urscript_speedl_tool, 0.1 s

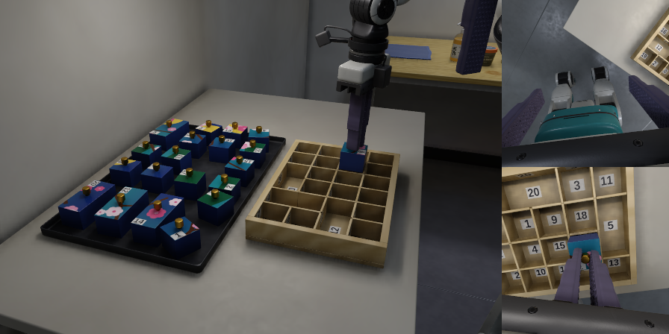R 206 385 811, -1 100 0, 59 1 81, 12. L 243 122 378, 0 100 0, -38 0 92, 128. Base. Camera 484, 0 48 88, 100 1 0

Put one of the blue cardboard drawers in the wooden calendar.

speedl(in_tool([0.001, 0.000, 0.028, 0.00, 0.00, 0.00]), a=5) # right
rq_move(255) # right
speedl(in_tool([0.000, 0.000, 0.000, 0.00, 0.00, 0.00]), a=5) # left
rq_move(0) # left
set_base([0.000, 0.000, 0.00])
